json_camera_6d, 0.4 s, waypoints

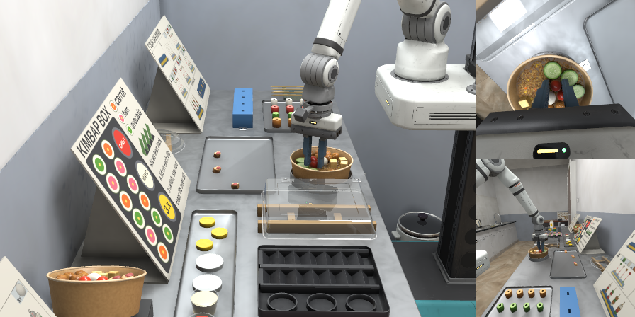R 182 7 1500, -1 92 40, -89 -18 41, 22. Base. Camera 664, 0 -92 -40
{"arm": {"position": [0.182, 0.007, 1.500], "rotation": [-0.448, 0.354, -0.821, -0.894, -0.184, 0.409], "gripper": 0.022}, "base": [0.000, 0.000, 0.000]}

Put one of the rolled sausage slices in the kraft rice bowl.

{"arm": {"position": [0.182, 0.000, 1.496], "rotation": [-0.448, 0.353, -0.821, -0.894, -0.183, 0.409], "gripper": 0.034}, "base": [0.000, 0.000, 0.000]}
